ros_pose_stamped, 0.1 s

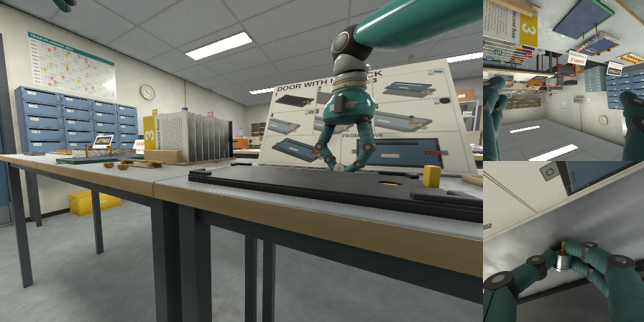R 570 87 16, -4 1 -100, -24 -97 -1, 11, tips 0 -16 145, 12 9 146, -12 15 146. L 206 578 335, 65 58 -50, -63 78 8, 126, tips 0 75 145, 12 -74 147, -12 -74 147. Base. Camera 166 53 60, 81 58 -9, 58 -81 0
right_pose: {position: {x: 0.5696, y: 0.0869, z: 0.0161}, orientation: {x: -0.993, y: 0.121, z: 0.019, w: 0.005}}
right_gripper: {position: 0.0109}
right_thumb: {thumb_x: 0.0000, thumb_y: -0.0159, thumb_z: 0.1445}
right_index: {index_x: 0.0115, index_y: 0.0092, index_z: 0.1456}
right_middle: {middle_x: -0.0115, middle_y: 0.0152, middle_z: 0.1457}
left_pose: {position: {x: 0.2061, y: 0.5778, z: 0.3350}, orientation: {x: -0.270, y: 0.822, z: 0.199, w: 0.461}}
left_gripper: {position: 0.1261}
left_thumb: {thumb_x: 0.0000, thumb_y: 0.0751, thumb_z: 0.1454}
left_index: {index_x: 0.0115, index_y: -0.0740, index_z: 0.1466}
left_middle: {middle_x: -0.0115, middle_y: -0.0740, middle_z: 0.1466}
base: {forward: 0.0000, left: 0.0000, turn_left: 0.000}

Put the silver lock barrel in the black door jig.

right_pose: {position: {x: 0.5694, y: 0.0871, z: 0.0161}, orientation: {x: -0.993, y: 0.120, z: 0.020, w: 0.005}}
right_gripper: {position: 0.0000}
right_thumb: {thumb_x: 0.0000, thumb_y: -0.0053, thumb_z: 0.1405}
right_index: {index_x: 0.0115, index_y: 0.0023, index_z: 0.1435}
right_middle: {middle_x: -0.0115, middle_y: 0.0063, middle_z: 0.1428}
left_pose: {position: {x: 0.2064, y: 0.5780, z: 0.3348}, orientation: {x: -0.270, y: 0.822, z: 0.199, w: 0.461}}
base: {forward: 0.0000, left: -0.0001, turn_left: 0.000}
